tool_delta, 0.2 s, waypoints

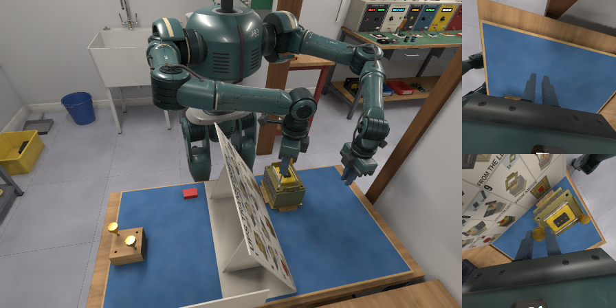R 175 490 505, 0 100 2, 28 -2 96, 24. L 414 589 552, 0 100 0, 20 0 -98, 13. Base. Camera 693, 3 66 75, 100 -4 0

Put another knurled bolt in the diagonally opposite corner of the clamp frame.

R499500509502499501488 L499500500502500500500
